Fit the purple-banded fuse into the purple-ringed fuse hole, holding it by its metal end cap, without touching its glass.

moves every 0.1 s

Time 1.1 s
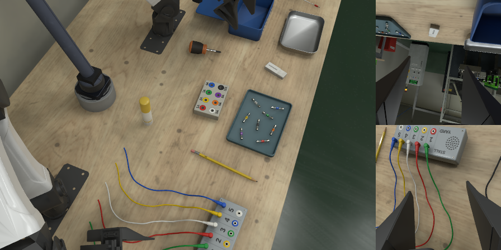C559 R487673283566573520513515402075 L544674440562560450563498577075

L500500500500500500460
L506496492501500499460
L515491478502501497460
L518488458502506496475
L519486438502512495500
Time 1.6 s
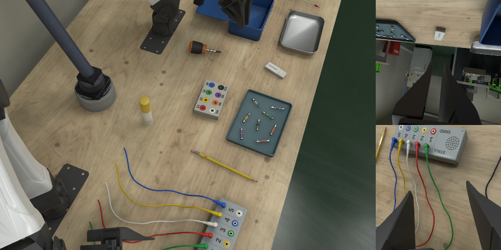C559 R487673283566573520513515402075 L544675434558562447568499573015

L517484424501517493500
L513485416501521493500
L508490411501524494500
L504494409502527495500
L500499409502530496500
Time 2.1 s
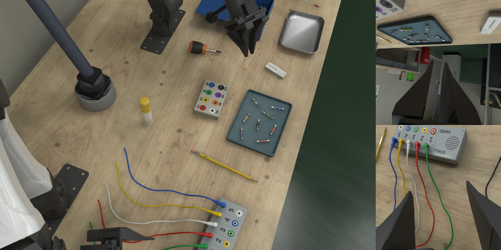C559 R487673283566573520513515402075 L544675406541564435586496550015

L496503408502532497500
L493509409502535498500
L491515410502538498500
L490522417503538500500
L489528429504536502500
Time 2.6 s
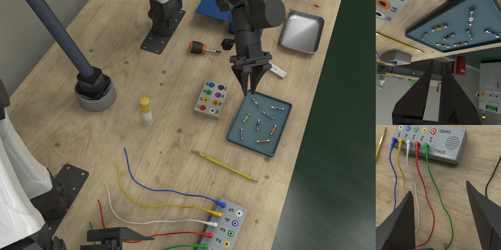C559 R487673283566573520513515402075 L541681378515568428599496516015

L491529445505529503500
L493527462505521503500
L494522477505514503500
hold
hold
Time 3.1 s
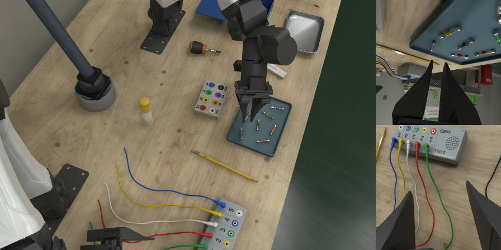C559 R487673283566573520513515402075 L540690367499572431600498497015

hold
L498501494
L499507493498500499500
L499514492498499498500
L496521492
L492527494
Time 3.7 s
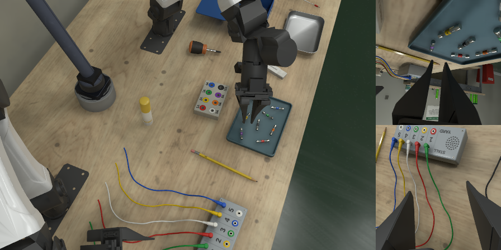C559 R487673283566573520513515402075 L540690366500571430600496496015

L489530500502499501500
L490527503503499502500
L493520503503499502500
hold
hold
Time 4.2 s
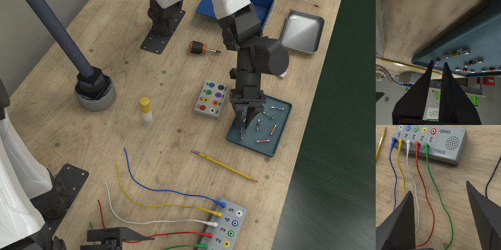C559 R487673283566573520513515402075 L538696366499572430600497496015

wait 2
L497504500500502500500
L498500499499503500500
L497504500500504500500
L496510500501504501500
L496511501502503502500
hold
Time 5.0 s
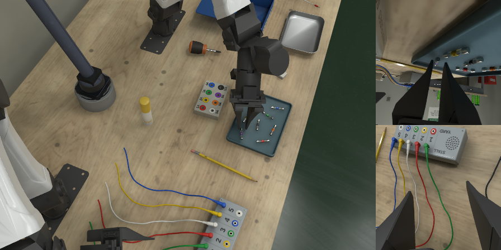C559 R487673283566573520513515402075 L538696366499571430600497495015

L496511501
hold
hold
L499503500500501501500
L500499499500500500497
hold
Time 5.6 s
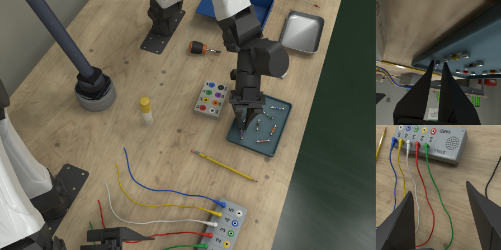C559 R487673283566573520513515402075 L538697366498572430600497495012

L500499499500500500497
hold
L501499499500500500497
hold
L500499500500500501500
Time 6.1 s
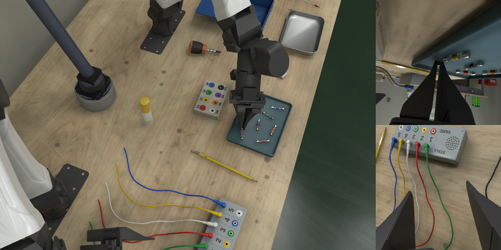C559 R487673283566573520513515402075 L538697366499572430600497495005

L498499504503496506500
L495499507507491511500
L493496510510485517508
L493492510511481521500
L499483504510479523500
L505477499507478523500
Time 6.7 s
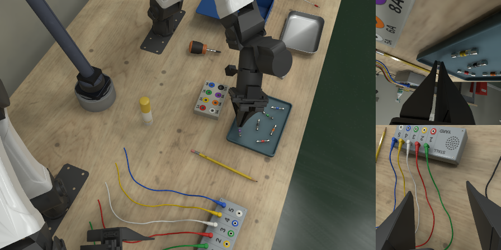C559 R487673283566573520513515402075 L536694367496575434599509505005

L507480498506481519500
hold
hold
hold
L489501509507488517500
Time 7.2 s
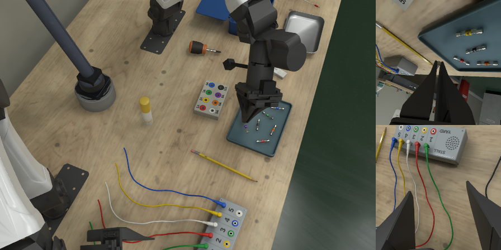C559 R487673283566573520513515402075 L539688366496577436596521520005

L485496512511480525500
L483487515513471534500
L483480516515464540500
L483477517516460543500
L483478519517457545500
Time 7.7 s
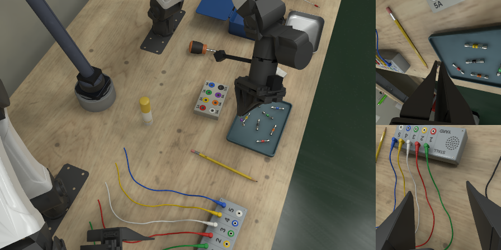C559 R487673283566573520513515402075 L536684369491581442580541543005

L483481519517457546500
L483483520516457546500
L481484522515457545500
L480485524514457545500
L480487524514457544500
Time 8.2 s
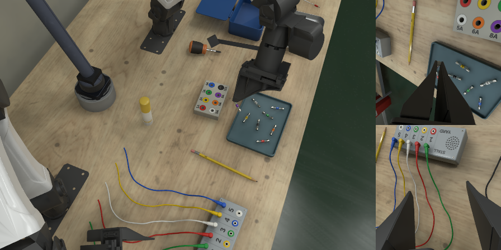C559 R487673283566573520513515402075 L533679375481583447538556574005

L480491524514457544500
L480494525514457544500
L482493523513457543500
L485495520512458542500
L487497519511459541500
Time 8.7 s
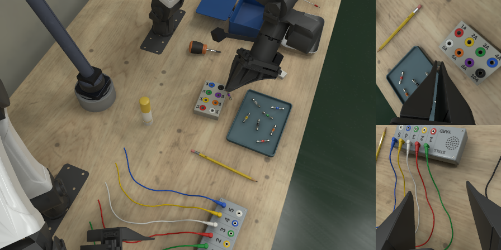C559 R487673283566573520513515402075 L528680383468580449480546586005

L489501516510461537500
L492503514509465533500
L494503511507471526500
L496502508504477520500
L498501506502484513500
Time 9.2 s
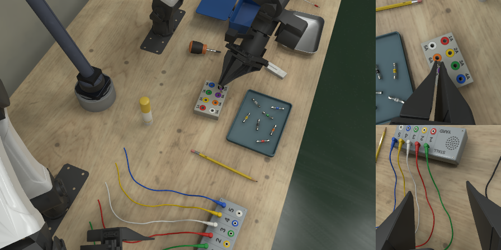C559 R487673283566573520513515402075 L524683391458573446434517573005

L498501506
hold
L500497502498496502500
hold
hold
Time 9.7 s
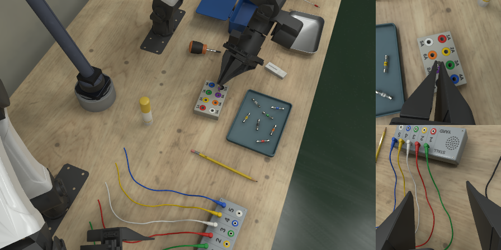C559 R487673283566573520513515402075 L524685392457571444428510568005

L502503500501497502500
L504511500505497503500
L504514500505497504500
L503515501505497505500
L502515501505498505500
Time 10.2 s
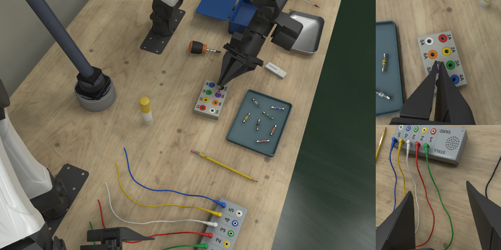C559 R487673283566573520513515402075 L524686392456571445426506567005

hold
hold
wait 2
L503504501503498501500
L503504501505497502500
L503505501505496503500
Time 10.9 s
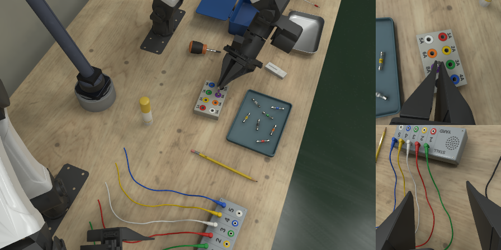C559 R487673283566573520513515402075 L524688392455571446426504567005

L502507501505497504500
hold
hold
L501506501
hold
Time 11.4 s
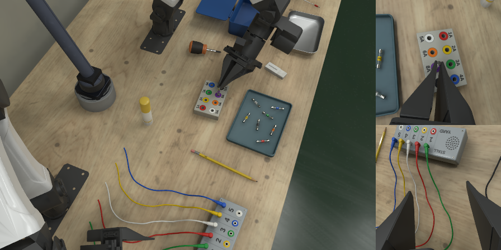C559 R487673283566573520513515402075 L524688392454571447424501566005

hold
L500506501502500502500
L500508501502500503500
L500510501
L501512501502500502500
L502513501
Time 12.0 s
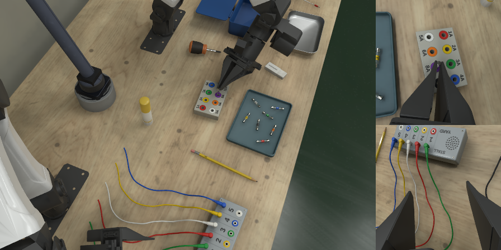C559 R487673283566573520513515402075 L523690392453571447424499566005

L502514501503500501500
L502514501
L502514501503500501500
L502513501
L502510501502500501500
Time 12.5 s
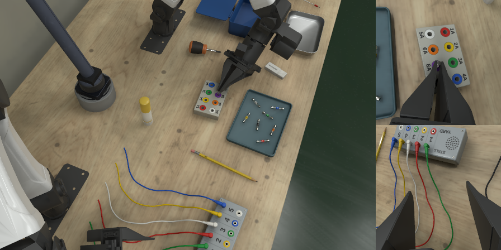C559 R487673283566573520513515402075 L524692392452571448425497566005

hold
hold
hold
L501503500501500500500
L501500499500500500515
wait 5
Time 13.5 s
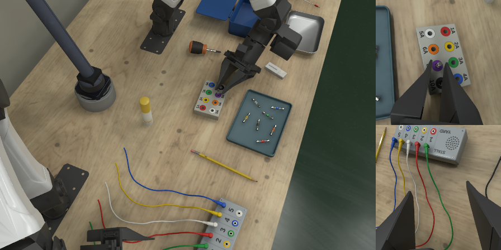C559 R487673283566573520513515402075 L524692392452571448425497566020

L501499501
L499491508504501501500
L497482516509502501525
L498469524514503500500
L504455530517504496533
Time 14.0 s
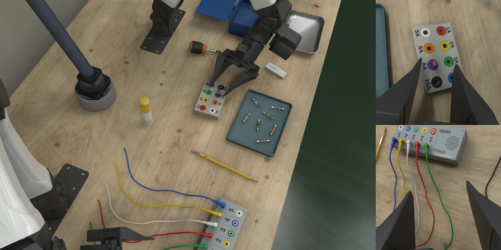C559 R487673283566573520513515402075 L523692393450571450425494566045

L515444532516504490500
L523441530514503487500
L528449524509501486500
L528460516505500486500
L521474511
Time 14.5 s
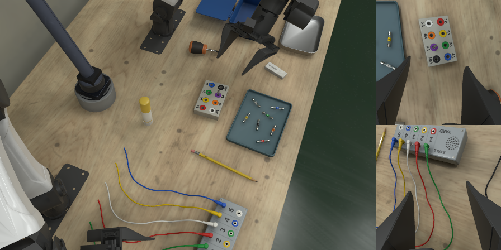C559 R487673283566573520513515402075 L531675400460582460425496566074

L513484507501500493500
hold
hold
hold
hold
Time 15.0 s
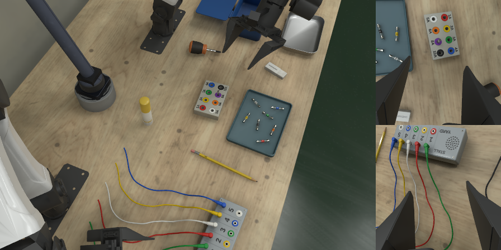C559 R487673283566573520513515402075 L534672401463584461424497565074

hold
hold
hold
hold
hold
